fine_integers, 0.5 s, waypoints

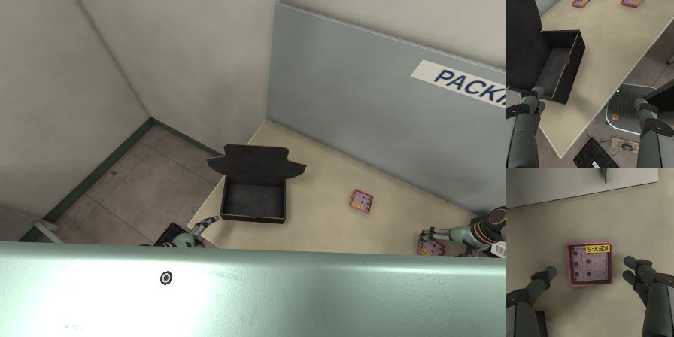R 239 -641 846, -12 8 -99, 54 84 0, 97, tips 0 -58 146, 12 57 146, -12 57 146. L 216 121 937, 30 -58 -76, -95 -17 -25, 126, tips 0 75 145, 12 -74 147, -12 -74 146. Base. Head 2 62. Camera 115 0 1629, 47 2 -88, 3 -100 0
23921,-64071,84596,-8438,-28822,-653,9709,0,-5757,14563,1151,5661,14645,-1152,5663,14630,21562,12089,93674,20203,-18463,9561,12610,0,7512,14546,1151,-7389,14671,-1152,-7449,14636,0,0,0,315,10837

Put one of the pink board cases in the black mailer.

23935,-64000,81809,-8435,-28841,-587,9715,0,-5776,14559,1152,5636,14706,-1151,5629,14634,21562,12111,93659,20195,-18459,9577,12610,0,7456,14552,1152,-7409,14615,-1152,-7442,14642,2,3,1,321,10831
